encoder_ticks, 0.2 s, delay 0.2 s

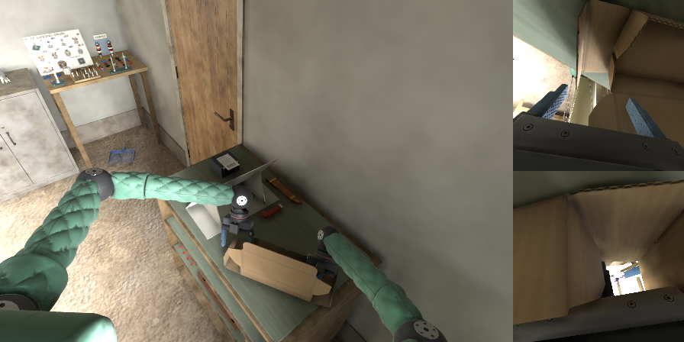R joints 74 26 -104 70 110 -104 -145, 746 -162 44, -72 -13 -68, 18 -98 0, 2. L joints 72 43 -90 98 103 -86 -119, 693 163 130, -44 -19 -88, 18 -98 12, 100. Torso joints 898. Base. Camera 167 -212 1135, 64 36 -68, 53 -85 4
2894,2340,862,2842,3302,862,394,2,2865,2541,1029,3162,3217,1070,693,100,898,0,0,2048

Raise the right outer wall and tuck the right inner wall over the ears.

2886,2333,859,2825,3312,847,387,0,2787,2548,1042,3123,3219,1162,584,100,898,0,0,2048
